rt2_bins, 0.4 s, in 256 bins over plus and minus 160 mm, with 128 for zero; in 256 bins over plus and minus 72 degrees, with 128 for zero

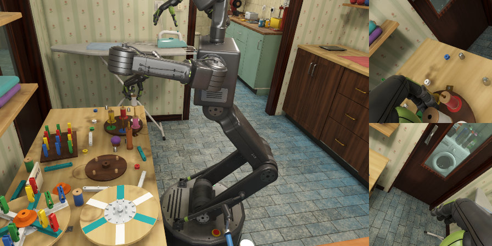R 287 -401 1206, 0 0 -100, 100 0 0, 96, tips 15 -12 123, 21 106 124, 4 106 125, -13 107 122, -28 104 102. L 387 -8 919, 0 0 -100, -100 5 0, 20, tips 15 -29 124, 24 -65 126, 6 -63 124, -10 -43 56, -22 -41 51. Base. Camera 99 1139 1437, 3 -87 -49, -100 -6 5

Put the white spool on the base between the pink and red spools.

0 128 128 128 128 128 128 0 128 128 128 128 128 128 128 128 128 128 128 128 128 128 128 127 129 123 126 127 128 241 128 128 128 128 128 128 128 128 128 128 128 128 128 128 128 128 128 128
